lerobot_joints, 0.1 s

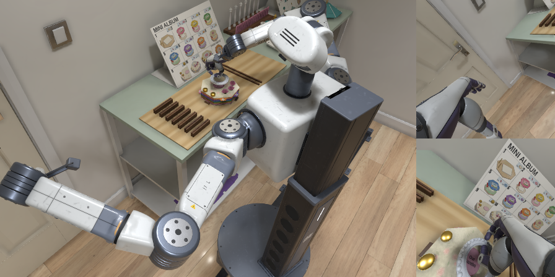R joints 112 35 -121 107 64 -51 74, 588 -108 83, 0 0 -100, 98 19 0, 5, tips 18 32 107, 18 59 108, 7 45 62, -10 43 56, -22 41 51. L joints 85 124 -68 86 114 -78 -36, 229 704 222, 0 0 -100, -100 0 0, 96, tips 15 12 123, 21 -106 124, 4 -106 125, -13 -107 122, -28 -104 102. Torso joints 575. Base. Camera -375 632 925, 56 -41 -72, -58 -81 1
{"right_j1.pos": 111.7, "right_j2.pos": 34.8, "right_j3.pos": -121.0, "right_j4.pos": 106.7, "right_j5.pos": 64.1, "right_j6.pos": -51.0, "right_j7.pos": 73.7, "right_grip.pos": 6, "right_thumb_x.pos": 17.7, "right_thumb_y.pos": 31.7, "right_thumb_z.pos": 107.2, "right_index_x.pos": 18.1, "right_index_y.pos": 59.0, "right_index_z.pos": 108.4, "right_middle_x.pos": 6.8, "right_middle_y.pos": 45.1, "right_middle_z.pos": 62.3, "right_ring_x.pos": -9.9, "right_ring_y.pos": 43.3, "right_ring_z.pos": 55.7, "right_little_x.pos": -21.6, "right_little_y.pos": 41.4, "right_little_z.pos": 50.7, "left_j1.pos": 84.8, "left_j2.pos": 124.2, "left_j3.pos": -67.8, "left_j4.pos": 85.9, "left_j5.pos": 113.6, "left_j6.pos": -78.1, "left_j7.pos": -36.3, "left_grip.pos": 100, "left_thumb_x.pos": 15.0, "left_thumb_y.pos": 12.0, "left_thumb_z.pos": 123.1, "left_index_x.pos": 21.1, "left_index_y.pos": -105.7, "left_index_z.pos": 124.2, "left_middle_x.pos": 4.0, "left_middle_y.pos": -106.2, "left_middle_z.pos": 125.3, "left_ring_x.pos": -12.6, "left_ring_y.pos": -106.9, "left_ring_z.pos": 121.5, "left_little_x.pos": -28.2, "left_little_y.pos": -104.4, "left_little_z.pos": 102.2, "t1.pos": 574.7, "forward.pos": 0.0, "left.pos": 0.0, "turn_left.pos": 0.0}

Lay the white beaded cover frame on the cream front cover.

{"right_j1.pos": 111.5, "right_j2.pos": 34.4, "right_j3.pos": -120.8, "right_j4.pos": 106.8, "right_j5.pos": 64.0, "right_j6.pos": -51.3, "right_j7.pos": 74.2, "right_grip.pos": 0, "right_thumb_x.pos": 18.1, "right_thumb_y.pos": 37.9, "right_thumb_z.pos": 103.6, "right_index_x.pos": 19.4, "right_index_y.pos": 51.8, "right_index_z.pos": 104.6, "right_middle_x.pos": 6.8, "right_middle_y.pos": 45.1, "right_middle_z.pos": 62.3, "right_ring_x.pos": -10.0, "right_ring_y.pos": 43.6, "right_ring_z.pos": 55.4, "right_little_x.pos": -21.3, "right_little_y.pos": 41.4, "right_little_z.pos": 50.7, "left_j1.pos": 84.9, "left_j2.pos": 124.2, "left_j3.pos": -67.9, "left_j4.pos": 85.8, "left_j5.pos": 113.7, "left_j6.pos": -78.1, "left_j7.pos": -36.3, "left_grip.pos": 100, "left_thumb_x.pos": 15.0, "left_thumb_y.pos": 11.9, "left_thumb_z.pos": 123.1, "left_index_x.pos": 21.1, "left_index_y.pos": -105.6, "left_index_z.pos": 124.2, "left_middle_x.pos": 4.0, "left_middle_y.pos": -106.2, "left_middle_z.pos": 125.3, "left_ring_x.pos": -12.6, "left_ring_y.pos": -106.9, "left_ring_z.pos": 121.5, "left_little_x.pos": -28.2, "left_little_y.pos": -104.4, "left_little_z.pos": 102.2, "t1.pos": 574.7, "forward.pos": 0.0, "left.pos": -0.1, "turn_left.pos": 0.0}
